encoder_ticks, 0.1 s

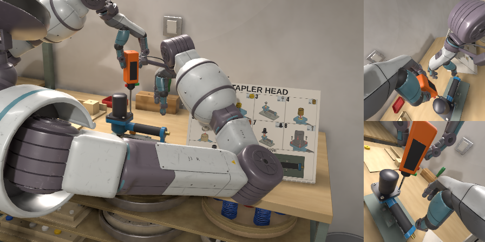R joints 104 39 -48 113 67 -85 24, 736 -66 166, 2 5 -100, 79 61 5, 75, tips 21 10 154, 34 105 155, 9 106 155. L joints 125 36 -56 112 74 -97 45, 696 38 304, -1 0 -100, -91 42 1, 35, tips 21 -29 153, 33 -84 154, 9 -86 154. Torso joints 288. Base. Camera -325 -712 594, 82 44 -37, 49 -87 6
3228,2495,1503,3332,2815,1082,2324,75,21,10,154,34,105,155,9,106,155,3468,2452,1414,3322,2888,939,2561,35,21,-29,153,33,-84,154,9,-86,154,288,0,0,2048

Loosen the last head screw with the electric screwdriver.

3228,2494,1502,3329,2815,1083,2322,75,21,10,154,34,105,155,9,106,154,3459,2455,1409,3325,2883,945,2561,20,26,-73,136,31,-62,147,8,-65,146,288,0,0,2048
